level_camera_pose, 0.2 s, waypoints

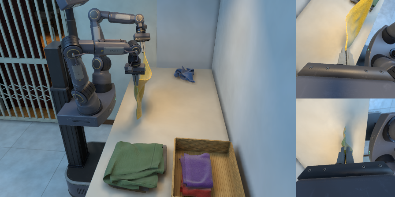R -79 674 1280, 2 99 11, -99 1 12, 3. L -41 618 1657, 12 82 -57, -96 -5 -27, 2. Base. Camera 973, -1 52 85, 100 1 0
R480668570502599511401501512003 L490654664512582443404495473002 B500500500

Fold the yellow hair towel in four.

R478668566501600504401501511000 L488659665505579439401496486002
